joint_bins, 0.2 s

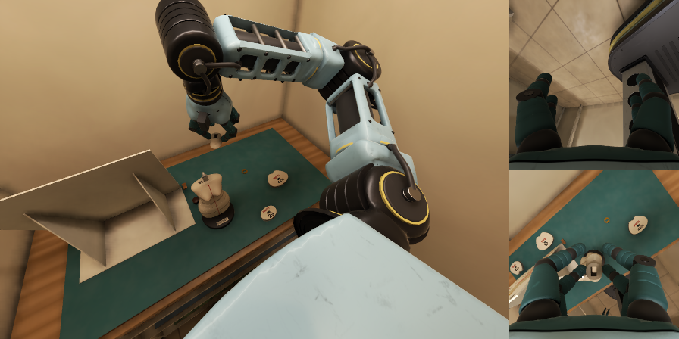R joints 109 58 -80 127 -90 111 28, 411 -237 1216, 33 -25 -91, -78 -62 -11, 22, tips 19 -19 131, 19 19 131, -19 19 131, -19 -19 131. L joints -7 20 -82 24 -86 21 -60, -78 289 505, -42 -12 -90, 62 -76 -19, 112, tips 19 66 131, 19 -66 131, -19 -66 131, -19 66 131. Torso joints 783. Base. Head -46 50. Camera 105 -55 1478, 44 -46 -77, -72 -70 0

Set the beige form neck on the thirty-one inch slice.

146 114 102 120 138 124 164 50 128 128 128 128 128 128 128 128 128 128 128 128 128 128 127 129 128 128 129 255 128 128 128 128 128 128 128 128 128 128 128 128 128 128 128 128 128 128
